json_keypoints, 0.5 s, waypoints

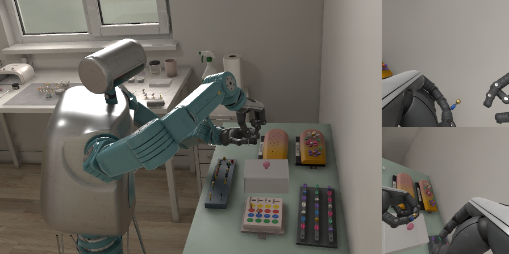R 559 -180 248, 5 3 -100, 89 46 6, 5, tips 15 33 124, 15 61 125, 7 44 74. L 563 -117 177, 13 -98 11, -99 -13 0, 0, tips 18 -39 106, 20 -51 108, 6 -44 64. Base. Camera 325 -1342 879, 4 89 -45, 99 -9 -9
{"right": {"points": [553.0, -183.3, 367.5, 548.3, -185.9, 247.0, 570.1, -174.5, 248.5], "thumb": [15.2, 32.6, 124.0], "index": [15.5, 60.8, 125.2], "middle": [6.7, 43.6, 74.5]}, "left": {"points": [547.1, 1.2, 164.0, 552.9, -118.3, 177.5, 572.7, -115.6, 177.4], "thumb": [18.0, -39.1, 106.4], "index": [19.6, -51.2, 107.7], "middle": [6.4, -44.4, 64.3]}, "base": [0.0, 0.0, 0.000]}

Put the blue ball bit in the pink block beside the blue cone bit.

{"right": {"points": [557.9, -113.2, 352.5, 553.2, -115.8, 232.0, 575.0, -104.5, 233.4], "thumb": [15.2, 32.3, 124.0], "index": [15.3, 60.9, 125.2], "middle": [6.6, 43.6, 74.5]}, "left": {"points": [547.1, 1.5, 163.9, 553.0, -118.0, 177.4, 572.8, -115.4, 177.4], "thumb": [18.5, -41.6, 104.8], "index": [20.2, -47.6, 105.5], "middle": [6.4, -44.4, 64.2]}, "base": [0.0, 0.2, 0.000]}
